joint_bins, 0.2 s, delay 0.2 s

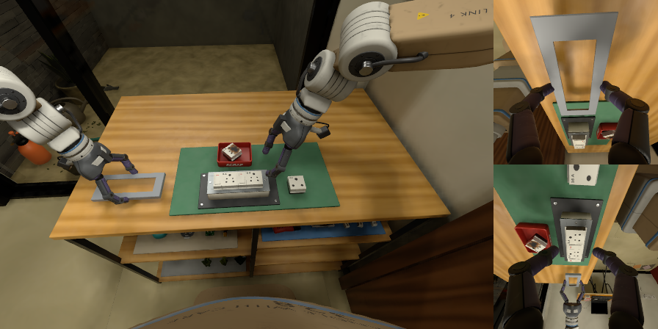R joints 111 19 -117 95 -45 22 -8, 419 -73 978, -1 38 -93, -100 -1 0, 54, tips 0 -35 146, 0 35 147. L joints 93 48 -103 90 -68 12 -47, 416 305 896, 0 -26 -97, 100 0 0, 72, tips 0 46 146, 0 -42 146. Torso joints 523. Base. Camera 96 -2 1385, 61 -3 -79, -5 -100 0

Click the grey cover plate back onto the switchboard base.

128 128 128 128 128 128 128 108 128 128 128 128 128 128 139 111 118 139 139 130 158 114 128 128 128 128 128 128 128 128 128 128
